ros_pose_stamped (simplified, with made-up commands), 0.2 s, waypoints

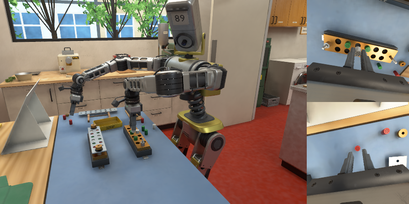R 631 -344 75, 31 0 -95, 1 -100 0, 25. L 370 51 98, 1 0 -100, -4 -100 0, 17. Base. Camera 629 908 513, -37 -87 -31, -92 40 -1
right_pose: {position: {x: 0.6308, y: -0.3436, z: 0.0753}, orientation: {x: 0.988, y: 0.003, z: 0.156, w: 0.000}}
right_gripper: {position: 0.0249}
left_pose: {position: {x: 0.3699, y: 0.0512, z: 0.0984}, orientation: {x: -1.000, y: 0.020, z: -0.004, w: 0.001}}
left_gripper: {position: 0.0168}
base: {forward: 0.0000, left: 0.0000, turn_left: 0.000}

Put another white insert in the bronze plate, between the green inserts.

right_pose: {position: {x: 0.6341, y: -0.3420, z: 0.0693}, orientation: {x: 0.987, y: -0.027, z: 0.156, w: 0.005}}
right_gripper: {position: 0.0299}
left_pose: {position: {x: 0.3689, y: 0.0513, z: 0.0924}, orientation: {x: -1.000, y: 0.020, z: -0.004, w: 0.001}}
left_gripper: {position: 0.0098}
